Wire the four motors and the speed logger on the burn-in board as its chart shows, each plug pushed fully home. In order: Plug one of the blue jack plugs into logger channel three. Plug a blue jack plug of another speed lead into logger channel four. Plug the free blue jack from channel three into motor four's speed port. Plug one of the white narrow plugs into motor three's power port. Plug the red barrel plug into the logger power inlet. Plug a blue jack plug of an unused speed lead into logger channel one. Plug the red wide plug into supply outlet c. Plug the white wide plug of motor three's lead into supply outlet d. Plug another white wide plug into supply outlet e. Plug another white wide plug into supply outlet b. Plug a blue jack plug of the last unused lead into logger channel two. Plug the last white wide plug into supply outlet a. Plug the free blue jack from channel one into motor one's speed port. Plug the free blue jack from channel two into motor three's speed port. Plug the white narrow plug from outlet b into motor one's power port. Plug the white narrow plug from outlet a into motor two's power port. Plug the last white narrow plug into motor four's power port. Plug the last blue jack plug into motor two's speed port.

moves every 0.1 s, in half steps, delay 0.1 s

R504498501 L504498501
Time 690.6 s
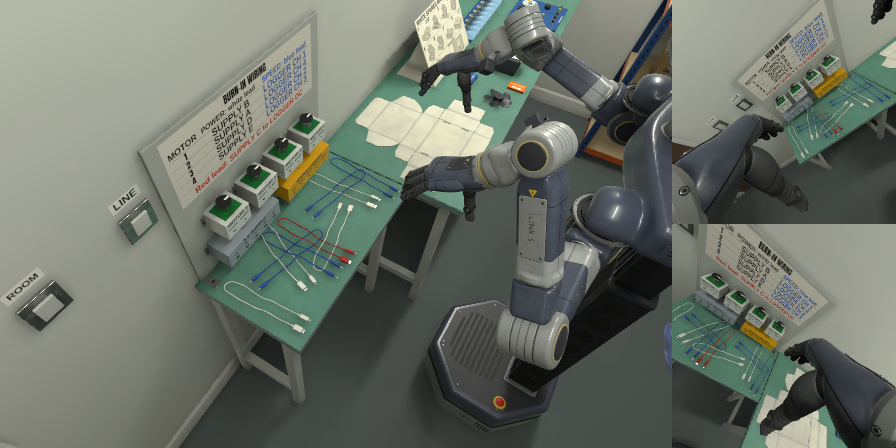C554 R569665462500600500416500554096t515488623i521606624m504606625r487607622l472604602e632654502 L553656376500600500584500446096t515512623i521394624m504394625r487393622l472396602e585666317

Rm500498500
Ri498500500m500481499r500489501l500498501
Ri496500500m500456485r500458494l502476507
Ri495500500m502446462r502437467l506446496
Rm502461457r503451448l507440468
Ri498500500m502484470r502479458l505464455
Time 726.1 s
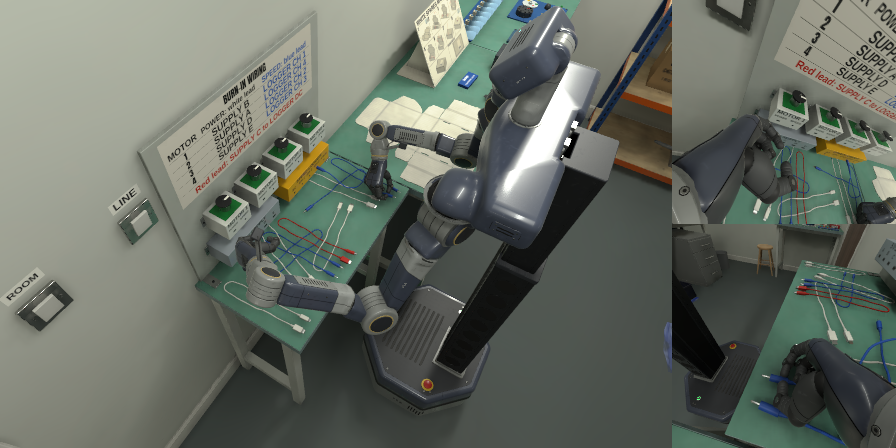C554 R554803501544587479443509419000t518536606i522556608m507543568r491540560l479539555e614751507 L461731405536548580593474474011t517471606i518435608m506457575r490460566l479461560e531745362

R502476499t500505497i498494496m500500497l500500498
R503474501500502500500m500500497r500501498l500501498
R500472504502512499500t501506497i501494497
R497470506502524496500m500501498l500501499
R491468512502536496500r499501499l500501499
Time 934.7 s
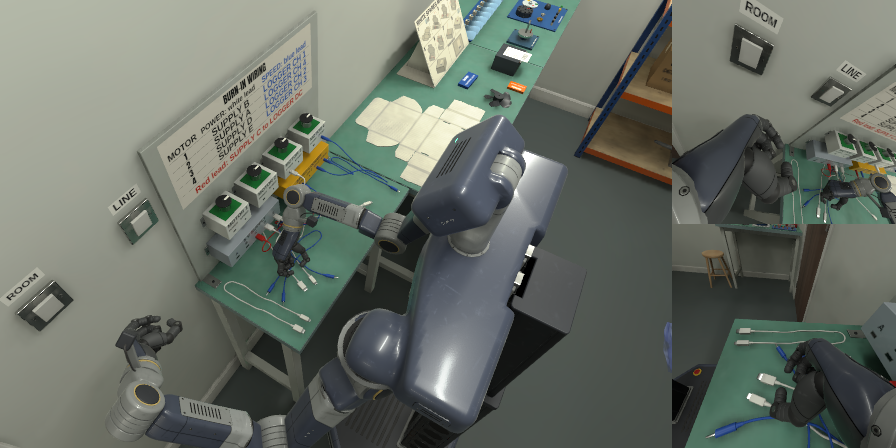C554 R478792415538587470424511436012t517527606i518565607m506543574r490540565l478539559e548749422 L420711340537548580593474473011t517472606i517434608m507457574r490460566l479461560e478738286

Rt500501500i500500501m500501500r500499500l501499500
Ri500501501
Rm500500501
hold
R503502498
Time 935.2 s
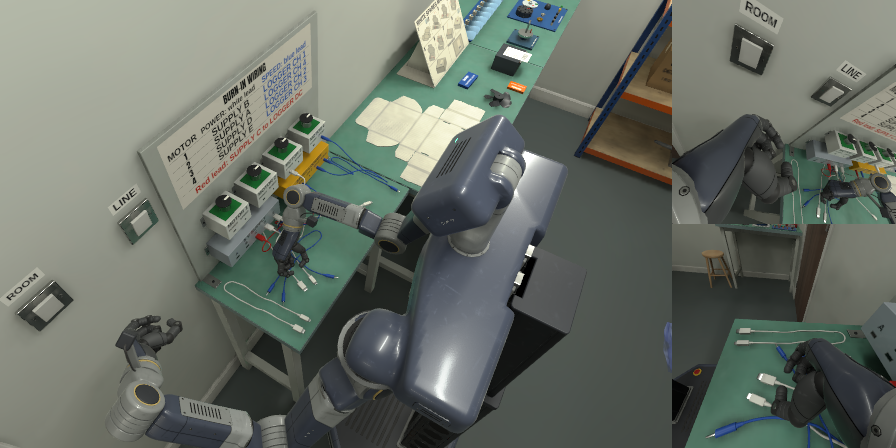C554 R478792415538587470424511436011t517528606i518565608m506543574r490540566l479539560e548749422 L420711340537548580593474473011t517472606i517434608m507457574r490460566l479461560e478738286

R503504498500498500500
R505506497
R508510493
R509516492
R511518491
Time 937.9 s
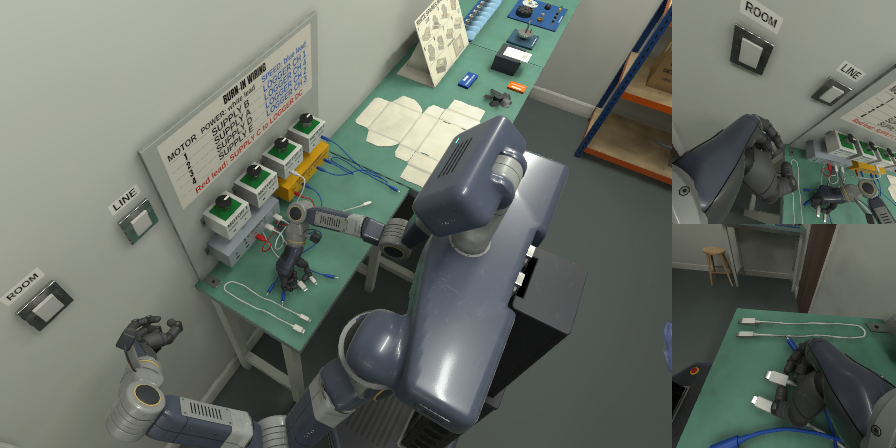C554 R480805410537588470425509435010t518529606i518565607m506543574r490540566l479539559e550751419 L420711340537548580593474473011t517472606i517434608m507457574r490460566l479461560e478738286

Ri500496501
Rt500504500i501495500
Rt500503500i501495500
Rt500499500i500497500 L503498501
R505504501t501505497i501494497m500500499r500500499l500501499
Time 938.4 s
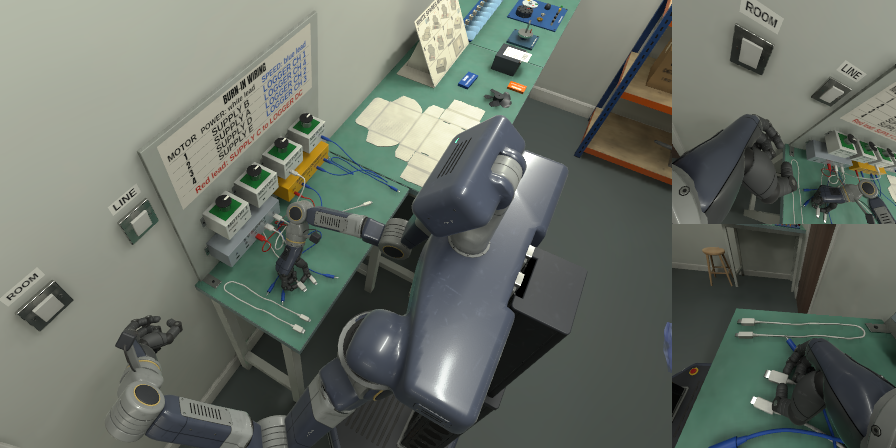C554 R480805410537588470425509435005t518532607i518562608m506543574r490540566l479539559e550751419 L420711340537548580593474473011t517472606i517434608m507457574r490460566l479461560e478738286

Rt501513493i502487493m500500497r500500497l500500498
Rt502518490i504482490l501500497
Rm500500497r500500497l501500497
R505498501t502518490m500500497r500500497
R505494501500500500500i504482489m500500497r500500497l500500498
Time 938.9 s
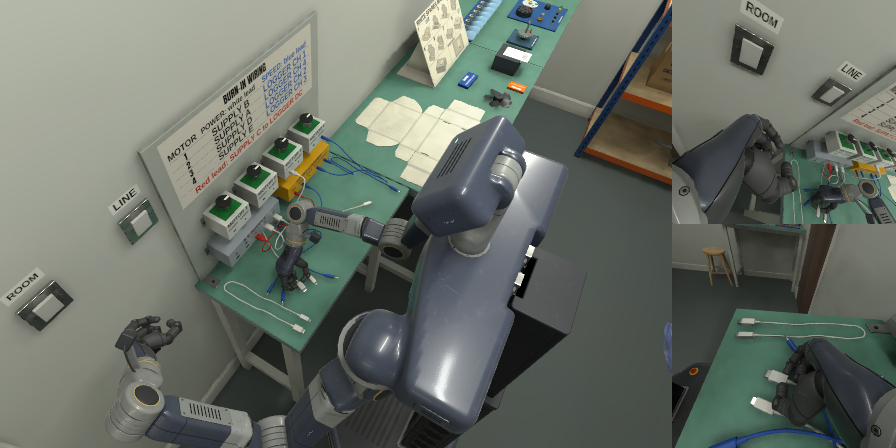C554 R480804410537588470425509435004t519533606i518561608m506543570r490540562l479539556e550751419 L419711340537548580593474473011t517472606i517434608m507457574r490460566l479461560e478738286

R504488500t501517491i504483490m500500497r500500497l500500498
R503480501t500512494i503487493m500500497r500500497l500500498
R503476501t500508496i502490495m500500497r500501497l500501498
R503472501500502500500m500500497l500501498
R502466496500510500500m500500497
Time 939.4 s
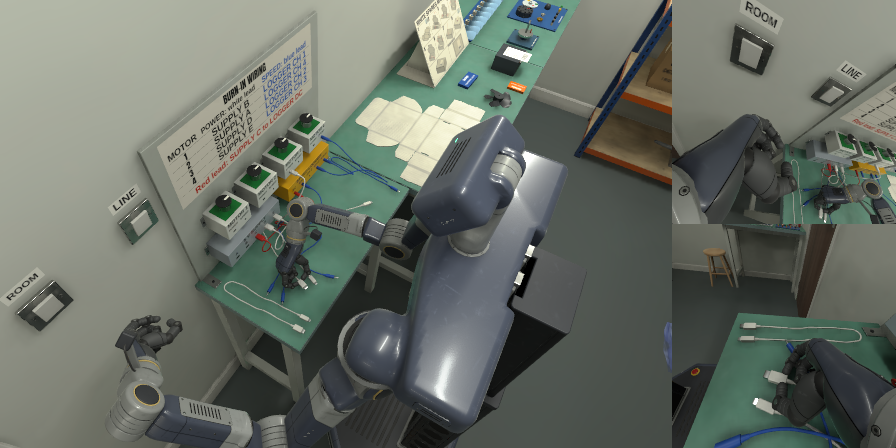C554 R480799410537588470424509435004t518533606i518560609m506543565r490541558l479540553e551751419 L419711340537548580593474473011t517472606i517434608m507457574r490460566l479461560e478738286

R503462494502520499500m500501498r499501499l500501499
R504458484503532498500
R504454475508542498500t500510495m500501499r500501499l500501499
R502458471509550495500t500512494i502488493r500501499l500501499
R500464472506556494500t501513493i503486492r500502499
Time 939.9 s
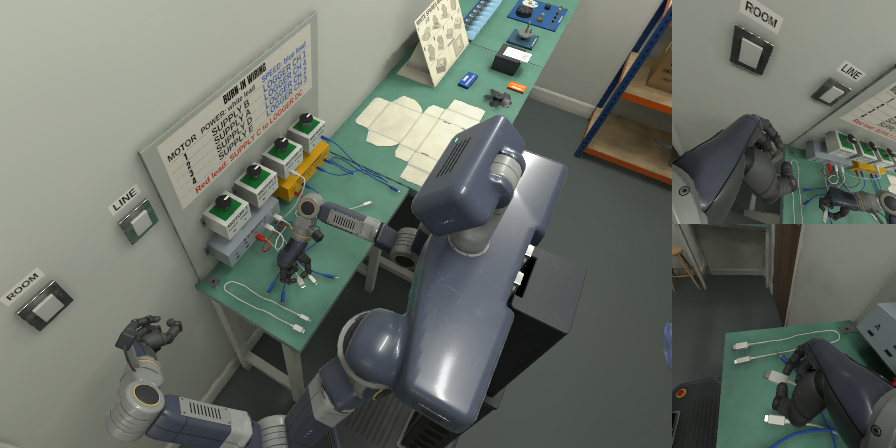C554 R480788404527589464407514465004t518533606i518560608m506545563r490542556l478541551e561755411 L420711340537548580593474473011t517472606i517434608m507457574r490460566l479461560e478738286

R499470478506558494500t501515492i503485491
R498476480504558495500t502517491i503483490
R496482486502558496500t502518490i500482488
R495484491501560497500
R493486495501560497500
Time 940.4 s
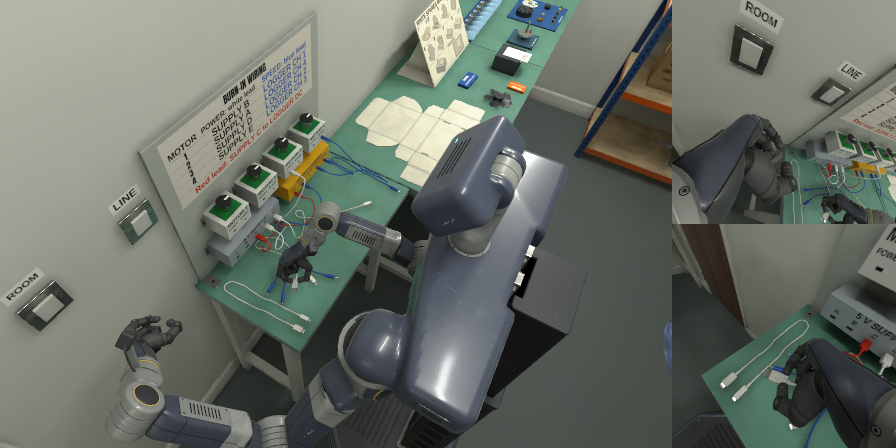C554 R478782399508590457404518520004t517533607i518560609m506545563r490543556l478542551e571757404 L419711340537548580593474473011t517472606i517434608m507457574r490460566l479461560e478738286

R492488498501558497500
R492490502499560498500
R490492506497560499500
R489494509498560501500
R486494512501560502500
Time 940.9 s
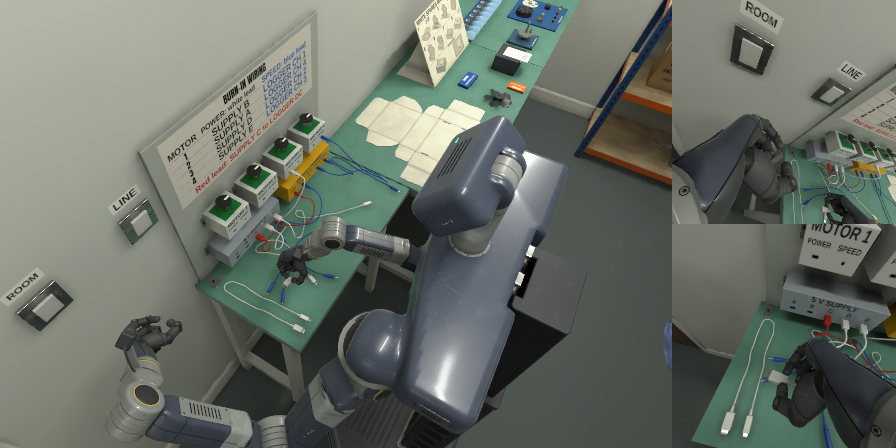C554 R474779400487589457426520565004t518533607i518560609m506545563r490543556l478542551e574758403 L419711340537548580593474473011t517472606i517434608m507457574r490460566l479461560e478738286

R485494513501560502500
R482496517499560503500t502517490i504483489
R480498521500558504500t502519489i504482488
R480500525502558503500
R478502529502560503500t502517490i504483489
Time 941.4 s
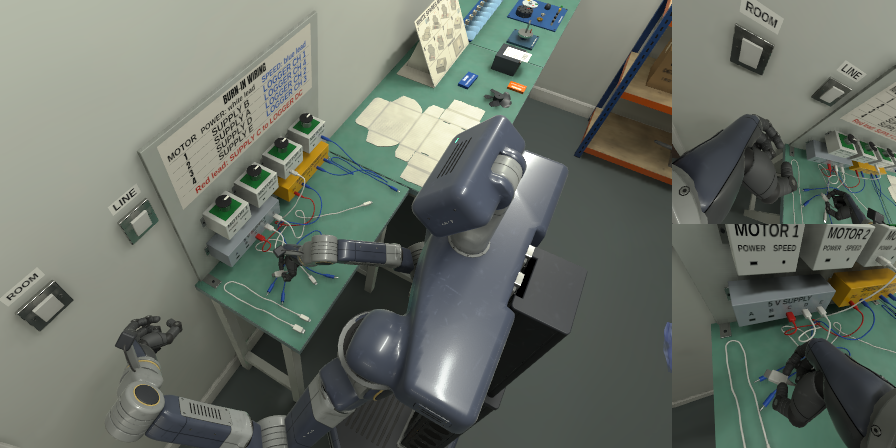C554 R468779405464589473472518594004t518533607i518560609m506545563r490543556l478542551e568757404 L419711340537548580593474473011t517472606i517434608m507457574r490460566l479461560e478738286

R472502532503560505500t501514492i503485491
R468504537506558506500t501513493i503486492
R466508541506556503500t501509496i502491495m500501499
R464510542506552503500m500501500
R465512539506544503500
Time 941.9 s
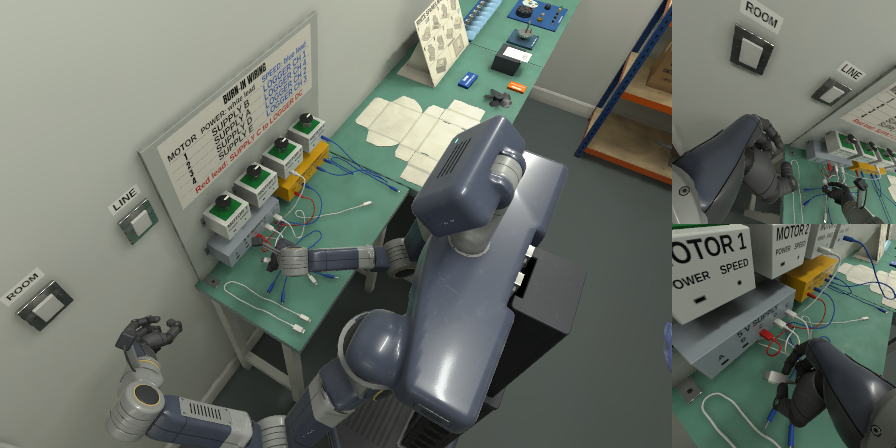C554 R458780417453588501526513596004t517533606i519560609m506545562r490543556l478542551e551754405 L419711340536548580593474473011t517472606i517434608m507457574r490460566l479461560e478738286

R470512531504534502500
R475512524501524502500t502509495i501490493
R481510515500516500500t501508496i500490494
R490506510500512500500
R496502505t501509496i502491495
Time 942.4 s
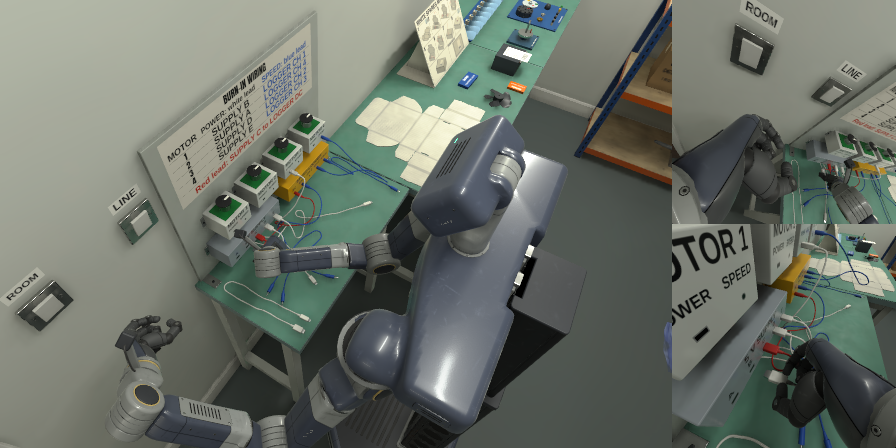C554 R450784424454587516551511585005t518533606i518560609m506546562r490543556l478542551e536746404 L419711340536548580593474473011t517472606i517434608m507457574r490460566l479461560e478738286

Ri502491495
hold
hold
R498498504506502494500
R492498507514502488500
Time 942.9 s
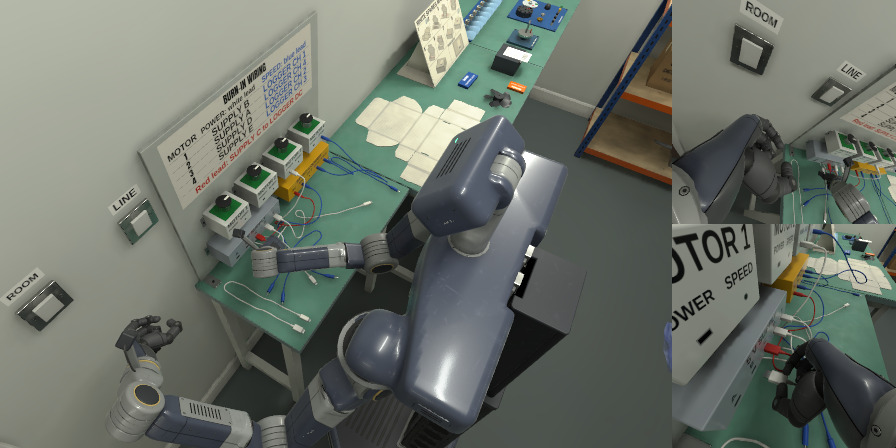C554 R450784425456588518552508585005t518533606i518560609m506546562r490543556l478542551e534745403 L420711340537548580593474473011t517472606i517434608m507457574r490460566l479461560e478738286

R489498504514502485500
R490496506514504485500
R492496507
R496498505
R498498504500500500500
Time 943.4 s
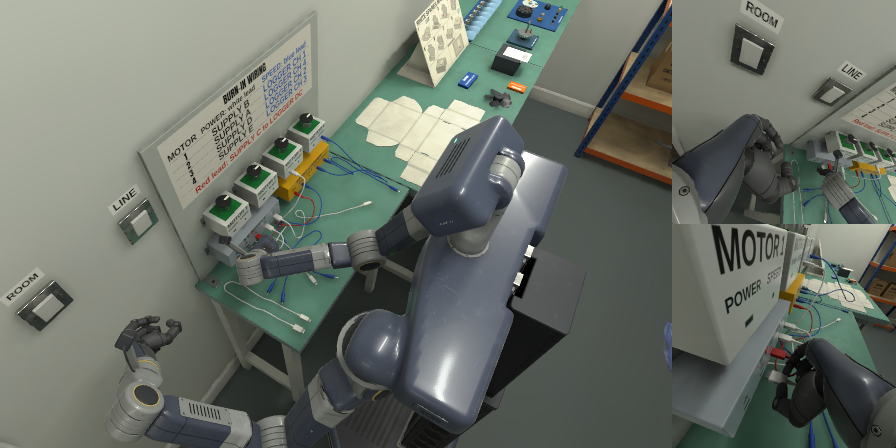C554 R447784426465589528554495584005t518533606i518560608m506546562r490543556l478542551e527740402 L419711340537548580593474473011t517472606i517434608m507457574r490460566l479461560e478738286

R498498504
hold
R499498503
R499498503
R499498503
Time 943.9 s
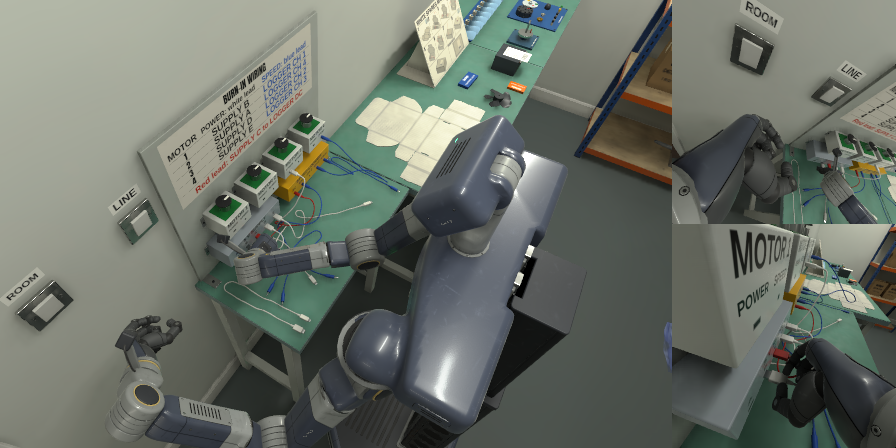C554 R446784427465589528554495584005t518533606i518560608m506546562r490543556l478542551e526739402 L419711340537548580593474473011t517472606i517434608m507457574r490460566l479461560e478738286

R499500503t501511495i502489494m500499500
Rt501513494i502488493
Rt502515493i503486492
Rt502516491i503484490
Rt502517490i501483489
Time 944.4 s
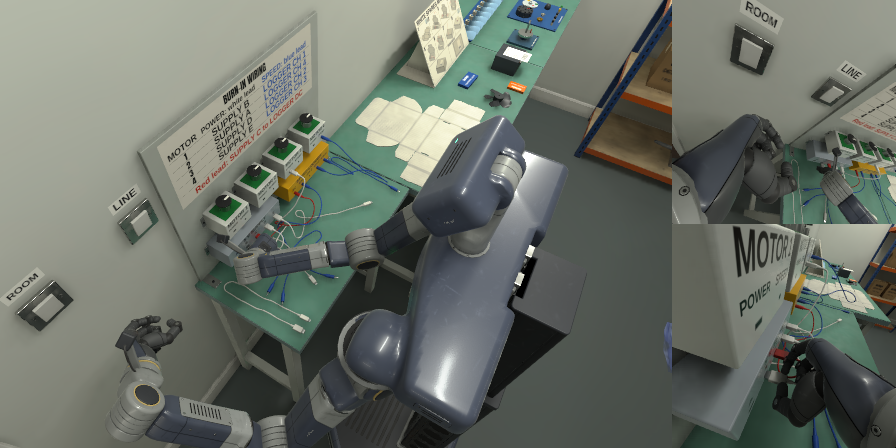C554 R446784428465590528554495584004t517534606i525560609m506545562r490543556l478542551e526739402 L420711340537548580593474473011t517472606i517434608m507457574r490460566l479461560e478738286

Rt503518490i497482488
Rt504516491i501483489
Rt504513494i503487493
R502498503501500502500t503513493
R498498504503500505500t503516491i502484490
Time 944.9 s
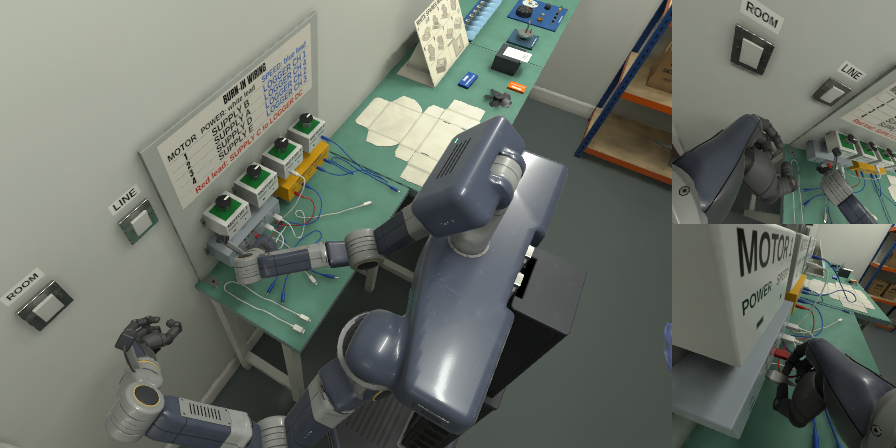C554 R445784427465589528554495584004t517533607i519560609m506545562r490543556l478542551e525738402 L419711340536548580593474473011t517472606i517434608m507457574r490460566l479461560e478738286

R495498503505498509500t503518490i502482488
R493498504505498509500t504520488i502480486
R491498505t505522486i503478484
R492498507t506524485i505477483
R491498508t505524485
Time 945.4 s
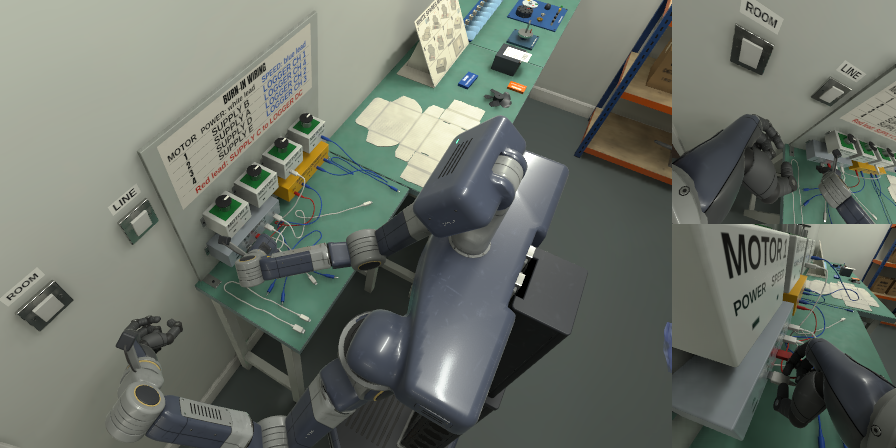C554 R444784428461587530554495584004t517533606i518560609m506545562r490543556l478542551e526739402 L420711340536548580593475473011t517472606i517434608m507457574r490460566l479461560e478738286

R489498509
R487496510
R487496510
R488496507
hold
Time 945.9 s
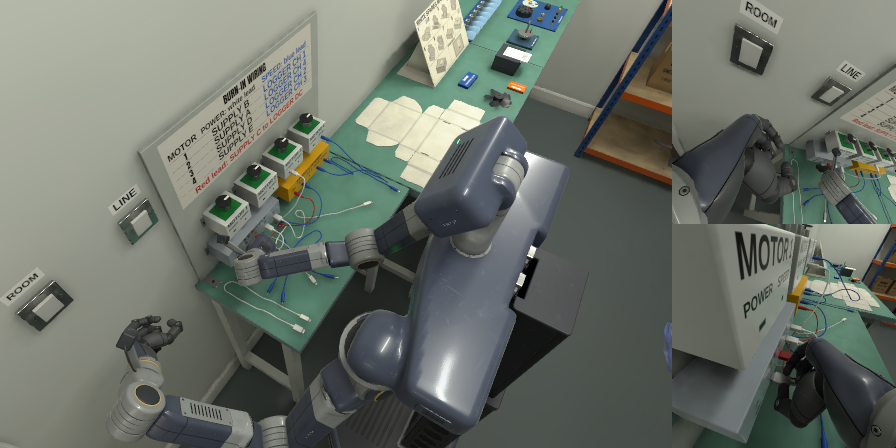C554 R443784428461587531554495584004t516533606i518561609m506545562r490543556l478542551e525738402 L420711340537548580593475473011t517472606i517434608m507457574r490460566l479461560e478738286

hold
hold
hold
hold
hold
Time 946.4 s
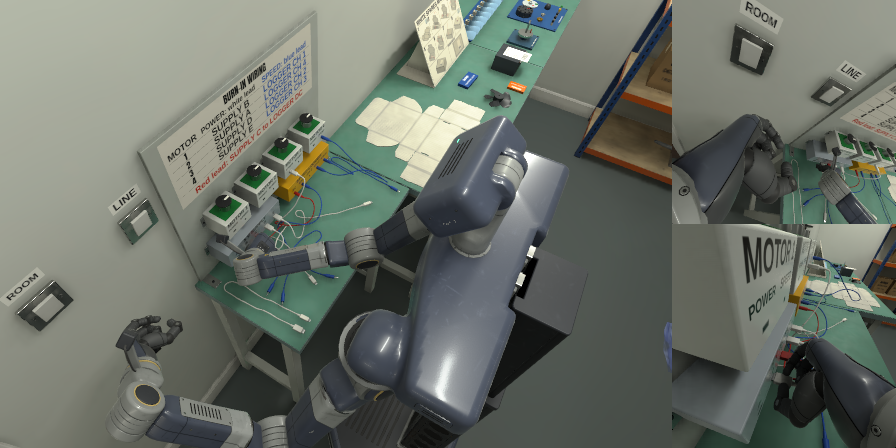C554 R443784429461587531554495584004t516533606i518560609m506545562r490543556l478542551e525738402 L420711340536548580593474473011t517472606i517434608m507457574r490460566l479461560e478738286

hold
hold
hold
hold
hold
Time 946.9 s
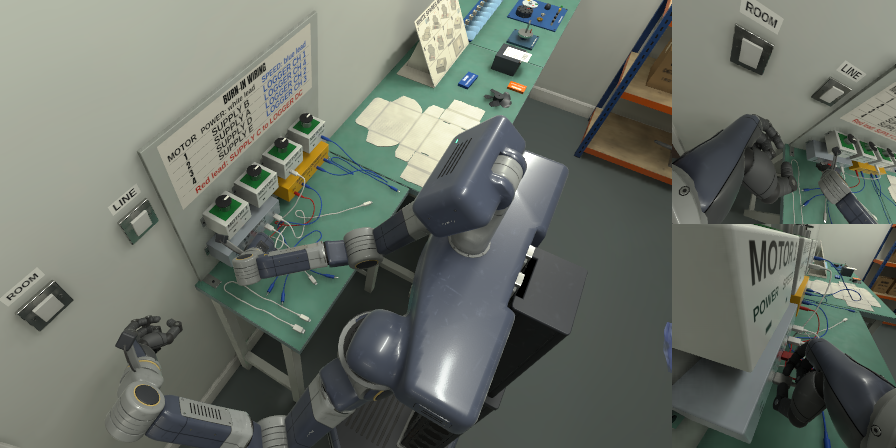C554 R442784429461587531554495584004t517533606i518560609m506545562r490543556l478542551e524738402 L420711340536548580593474473011t517472606i517434608m507457574r490460566l479461560e478738286

hold
R499496503502500503500
R500496504503500505500
R497496506503500505500
R495496507503500505500
